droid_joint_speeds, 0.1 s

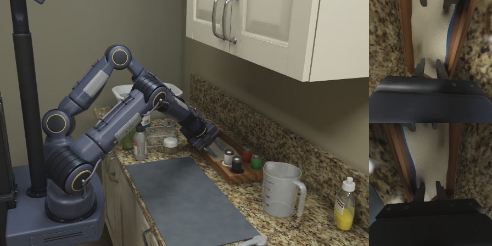R joints -29 66 1 67 -67 37 -15, 674 74 37, 65 0 -76, 76 0 65, 28. L joints -12 46 -16 88 -48 10 -47, 672 197 37, 64 0 -77, -77 0 -64, 28. Torso joints 543. Base. Camera 3 -1282 717, 34 88 -35, 94 -35 2

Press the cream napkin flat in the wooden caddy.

[-0.03, -0.08, 0.01, 0.07, 0.01, 0.03, 0.00, 0.75, -0.02, -0.08, 0.01, 0.06, 0.00, 0.03, -0.01, 0.74, 0.001, 0.000, 0.000, 0.00]
